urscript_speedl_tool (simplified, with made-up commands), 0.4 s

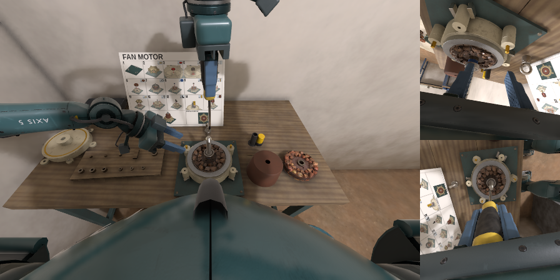R -2 166 290, 0 100 0, 14 0 -99, 29. L -98 371 302, 68 72 16, -23 0 97, 52. Base. Head 0 50. Camera 490, 0 77 64, 100 0 0

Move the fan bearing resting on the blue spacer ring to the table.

right: speedl(in_tool([0.000, 0.001, 0.001, 0.00, 0.00, 0.00]), a=5)
right: rq_move(254)
left: speedl(in_tool([-0.144, -0.080, 0.117, -0.07, -0.33, -0.06]), a=5)
left: rq_move(135)
set_base([0.000, 0.000, 0.000])
set_head([0.00, 0.00])
